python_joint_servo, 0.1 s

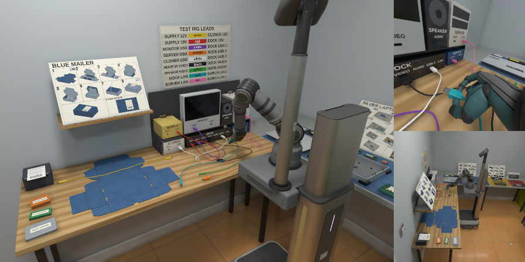R joints -56 43 -43 134 49 -20 63, 476 -5 63, 55 18 -82, 30 -95 0, 4, tips 15 27 90, 18 50 92, 6 38 53. Torso joints 580. Base. Camera -641 873 753, 80 -45 -40, -50 -87 -1
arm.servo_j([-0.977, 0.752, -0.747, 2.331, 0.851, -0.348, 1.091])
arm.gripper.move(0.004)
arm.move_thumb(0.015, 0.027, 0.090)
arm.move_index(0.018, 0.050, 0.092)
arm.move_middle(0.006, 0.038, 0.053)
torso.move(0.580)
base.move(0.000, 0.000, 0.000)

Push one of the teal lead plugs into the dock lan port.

arm.servo_j([-0.809, 0.850, -0.752, 2.200, 0.851, -0.281, 1.107])
arm.gripper.move(0.000)
arm.move_thumb(0.016, 0.037, 0.086)
arm.move_index(0.018, 0.039, 0.086)
